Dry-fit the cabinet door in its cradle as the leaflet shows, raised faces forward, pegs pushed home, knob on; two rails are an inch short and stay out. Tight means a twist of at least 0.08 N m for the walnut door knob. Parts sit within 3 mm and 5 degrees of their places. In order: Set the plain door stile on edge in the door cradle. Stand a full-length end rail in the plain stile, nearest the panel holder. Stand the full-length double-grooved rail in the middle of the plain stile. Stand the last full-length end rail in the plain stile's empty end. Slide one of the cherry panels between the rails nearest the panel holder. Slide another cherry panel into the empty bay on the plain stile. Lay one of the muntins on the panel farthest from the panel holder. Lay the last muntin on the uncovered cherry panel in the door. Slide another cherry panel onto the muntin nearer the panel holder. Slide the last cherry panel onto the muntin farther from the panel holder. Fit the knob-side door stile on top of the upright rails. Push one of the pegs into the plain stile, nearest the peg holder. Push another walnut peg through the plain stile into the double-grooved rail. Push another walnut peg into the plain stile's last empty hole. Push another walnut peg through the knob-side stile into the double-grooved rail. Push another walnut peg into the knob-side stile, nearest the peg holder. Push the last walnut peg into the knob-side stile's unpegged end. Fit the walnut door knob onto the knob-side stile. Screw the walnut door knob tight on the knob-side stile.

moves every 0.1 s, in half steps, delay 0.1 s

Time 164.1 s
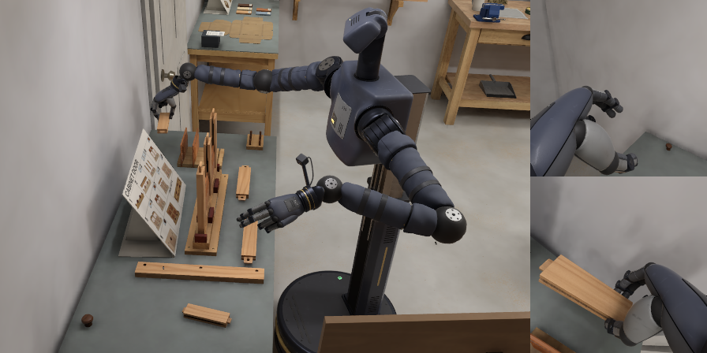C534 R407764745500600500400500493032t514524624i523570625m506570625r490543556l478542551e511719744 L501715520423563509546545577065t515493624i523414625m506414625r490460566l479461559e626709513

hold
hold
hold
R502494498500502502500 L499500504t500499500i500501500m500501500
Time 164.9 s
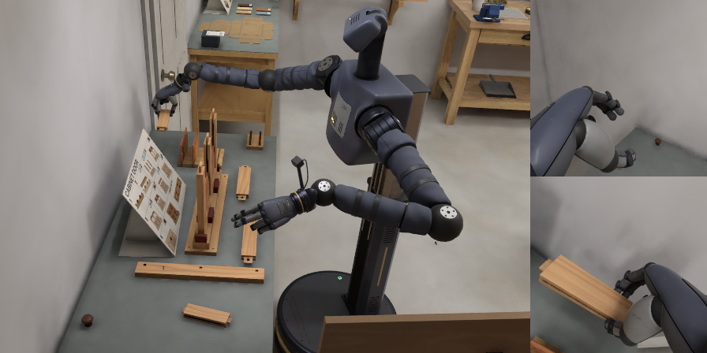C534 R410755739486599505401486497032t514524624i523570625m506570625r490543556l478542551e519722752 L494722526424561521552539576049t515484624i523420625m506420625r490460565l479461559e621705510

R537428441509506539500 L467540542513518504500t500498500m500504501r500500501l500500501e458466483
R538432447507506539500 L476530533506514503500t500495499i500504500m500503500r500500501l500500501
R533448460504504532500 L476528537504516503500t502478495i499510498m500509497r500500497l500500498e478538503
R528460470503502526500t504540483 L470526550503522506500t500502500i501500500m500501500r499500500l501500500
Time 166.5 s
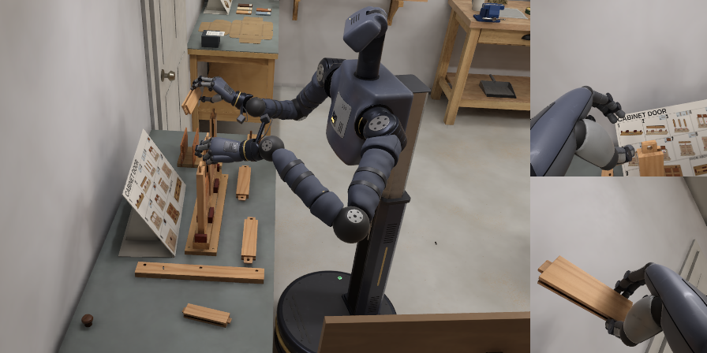C534 R451711691406524524474404494032t513524624i523570625m506571625r490543556l478542551e548754742 L468711597455576547589545512042t515482625i523425626m506425625r490460566l478461560e560712518

R557488412507508537500e507546425 L501450601471520496500
R557494410507508539500e503538429 L505456602469522496500
R559498412505510540500e497530432 L513458605468522498500
R560504414505510540500 L520464606466520498500
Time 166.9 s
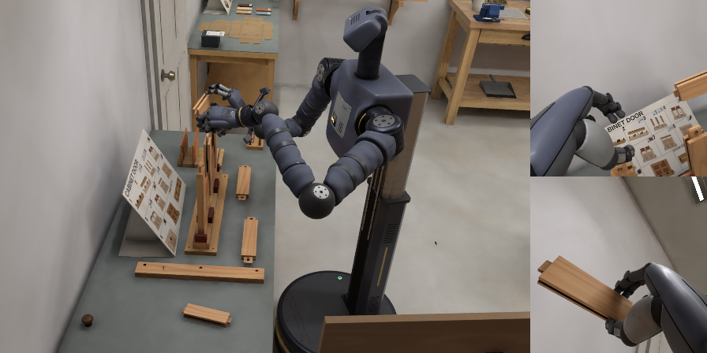C534 R465707672405494531503400491032t513524624i523570625m506571625r490543556l478542551e549762726 L469701619465587534590542487042t515482625i523425626m506425625r490460566l478461560e539701531

R556510420505510540500 L523470600466520500500
R551512429505510536500 L523476590468518500500
R539510445504508528500 L521482568474514501500
R525506461503504520500 L514486547482510502500
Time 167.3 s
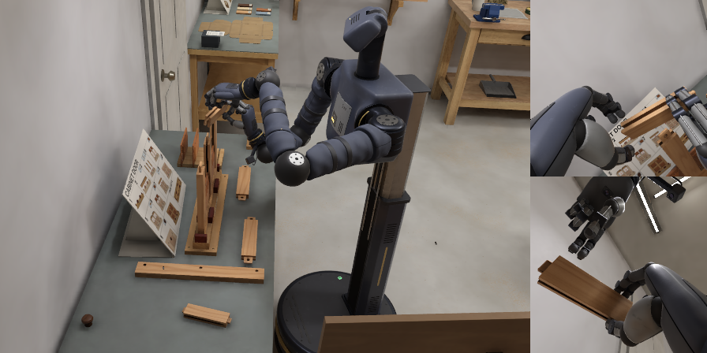C534 R476708658412469537528405487032t513524624i523570625m506571625r490543556l478542551e547765715 L474696638468593517587536465042t515482625i523425626m506425625r490460566l478461560e525689547

R511504478 L507494523492504501500
R503502492500502502500 L503498506
L500498498500500500500
hold
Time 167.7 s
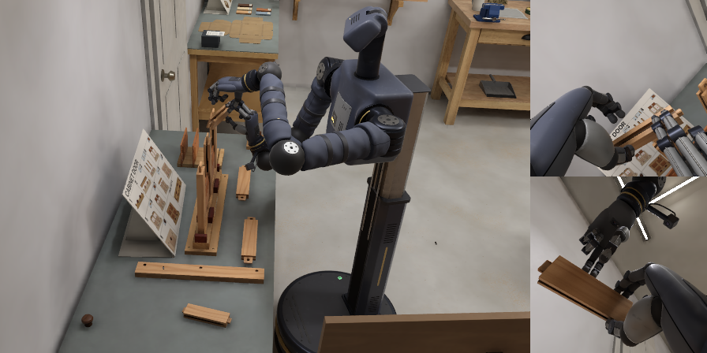C534 R478709655414465538532406486032t513524624i523570625m506571625r490543556l478542551e546765713 L475695641468594514586534462042t515482625i523425626m506425625r490460566l478461560e524687550

L500502502
L502514512502500498500
L503526522501502496500
Rt506541483i498478493 L499534520499502496500
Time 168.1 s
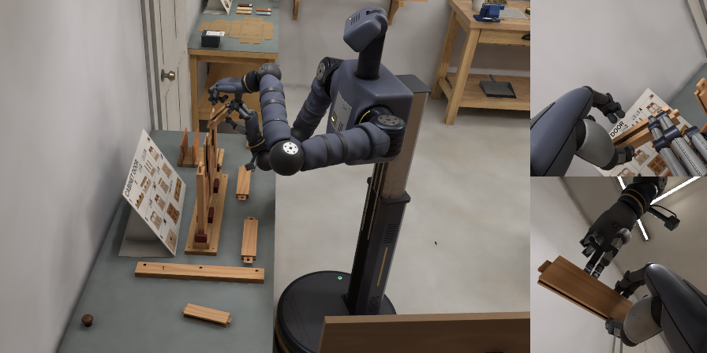C534 R478709655414465538532406486032t513524624i523570625m506571625r490543556l478542551e546765713 L475698643470594514586533462042t515482625i523425626m506425625r490460566l478461560e523688551

L494536515e497512506
L493530509
L495520505502500500500
hold
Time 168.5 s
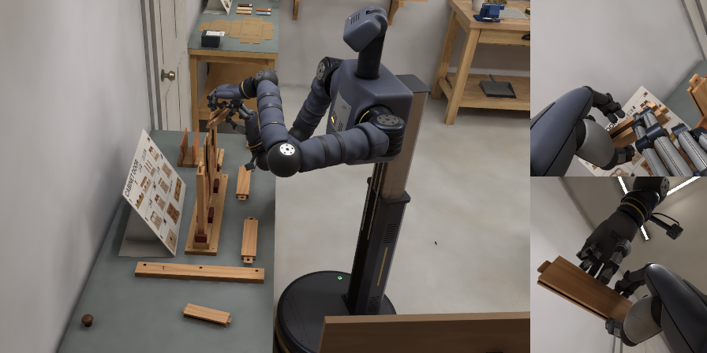C534 R478709655414465538532406486032t513524624i524570625m506571625r490543556l478542551e546765713 L473705646471595514587532462042t515482625i523425626m506425625r490460566l478461560e522691552

L500502500
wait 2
Lt500493500i500506500m500505500
hold
Rt507541483 Lt500494500i500506500m500505500
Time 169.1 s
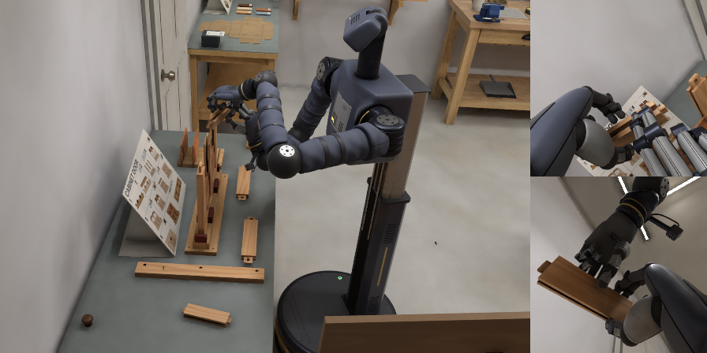C534 R478709655414465538532406486032t513524624i524570625m506571625r490543556l478542551e546765713 L473705646471595515587532462033t515477625i523429626m506429625r490460566l478461560e522691552

Lt500494500i500506500m500505500
Lt500495500i500506500m500505500
Lt500495500i500506500m500505500
Lt500495500i500506500m500505500
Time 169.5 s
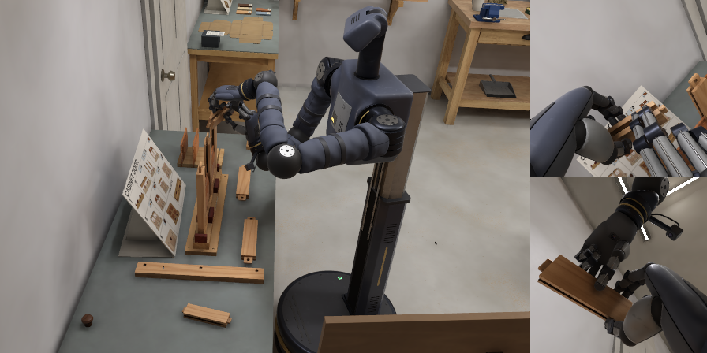C534 R478709655414465538532406486032t514523624i524570625m506570625r490543556l478542551e546765713 L473705646471595515587532462021t515471625i523436626m506435625r490460566l478461560e522691552

Lt500500499i500501499m500505500
Lt500498499i500503499m500501500
Lt500491498i500505499m500502499r500500499l501500499
Lt501484496i499508498m500504498r500500497l501500497
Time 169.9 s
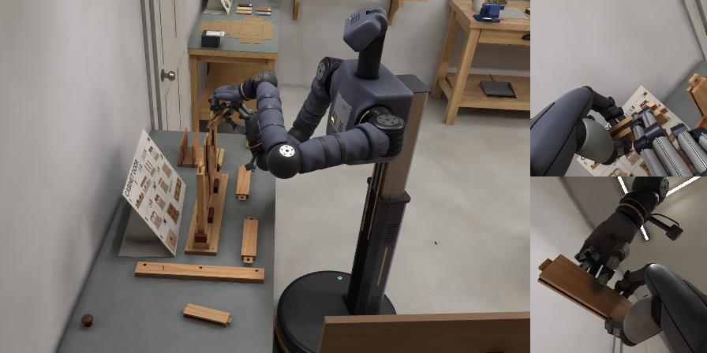C534 R478709655414465538532406486032t514523624i524570625m506570625r490543556l478542551e546765713 L473705646471595515587532462019t515471624i524437626m506437625r490460566l479461560e522691552

Lt501480494i499510497m499507497
Lt502482494m499508496r500500497l501500497
Li498511497r500500497l501500497
Lm500508497r500500497
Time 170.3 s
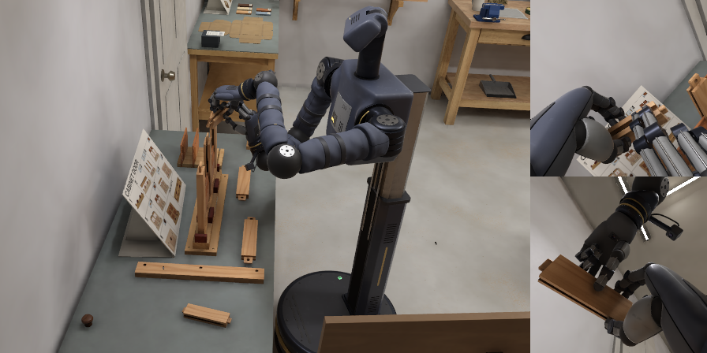C534 R478709655414466538532406486032t514523624i524570625m506570625r490543556l478542551e546765713 L473705646471595515587532462017t515469624i524437626m506437625r490460562l479461556e522691552

Lr500500497l500500498
Lr500500497l500500498
Rt503522494i499488497m500489496
Rt501500500i500499500m500499500 Lr500499498l500499498
Rt500499500i500501500m500501500
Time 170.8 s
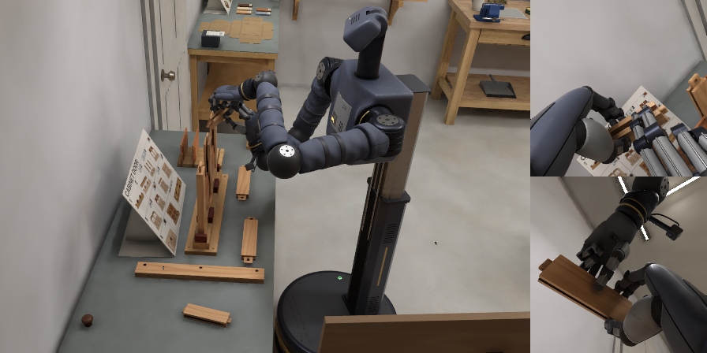C534 R478709655414466538532406486034t515522624i524570625m506570625r490543556l478542551e546765713 L473705646471595515587532462017t515469624i524438626m506437625r491460558l479460553e522691552

Rt500498500i500503500m500503500
Rt500498500i500504500m500504500 Lr499499499l500499499
Rt500492500i500508500m500508500r500499502l500499501
Rt500487499i500511500m500511500r500496504l501497503
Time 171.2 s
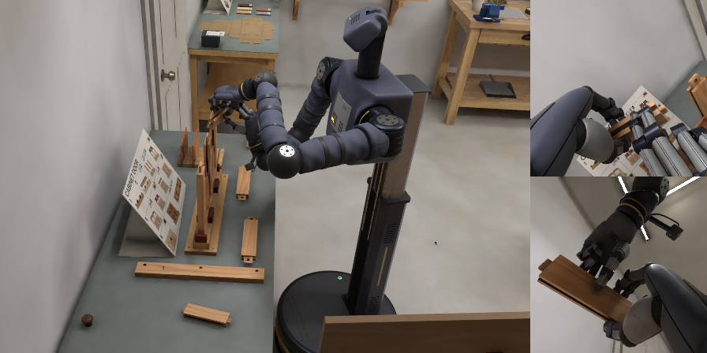C534 R478709655414466538532406486043t515518624i524575625m506576625r490543556l478541551e546765713 L473705646471595515587532462017t515469624i523438626m506437625r490459557l479459552e522691552

Rt500490500i500508500m500508500r500499505l500499504 Lr500499499l500499499
Rt500496500r500499503l500499503
Rr499501505l500500502
Rt500502500l500500503
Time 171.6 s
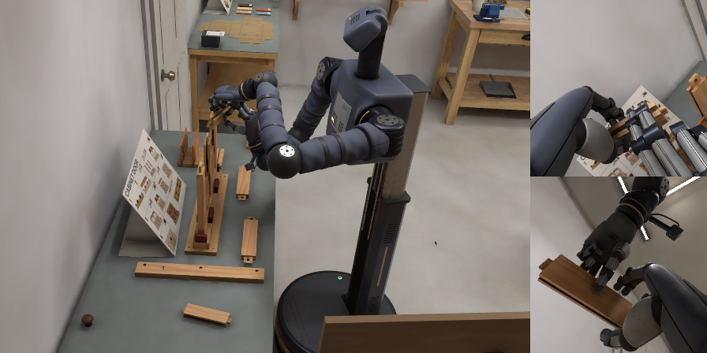C534 R478709655414465538532406486060t514509624i524583625m506583625r490541561l478539555e546765713 L473705646471595515587532462017t515469624i523438626m506437625r490458556l478458551e522691552

hold
R511504495r500500502l501500503
R532514486
R547516490502496502500
